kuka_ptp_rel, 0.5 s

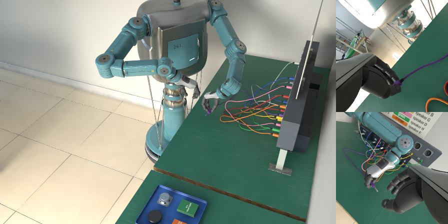R joints 75 58 -72 118 84 -54 14, 440 -141 203, -18 17 -97, 68 73 0, 24, tips 15 27 124, 21 67 125, 4 66 125. L joints 68 -1 -70 48 94 -93 -108, 446 -19 66, -1 -7 -100, 88 48 -4, 8, tips 15 -33 125, 22 -56 125, 4 -57 125. Torso joints 293. Base. Camera 1545 -815 1114, -70 35 -62, 47 88 -4

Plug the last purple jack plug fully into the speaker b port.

R: PTP_REL {A1 0.02, A2 -0.01, A3 0.00, A4 0.08, A5 -0.07, A6 -0.02, A7 0.10}
R: GRIP(24.2)
L: PTP_REL {A1 -2.95, A2 10.89, A3 2.94, A4 15.03, A5 0.41, A6 2.18, A7 9.66}
L: GRIP(0.0)
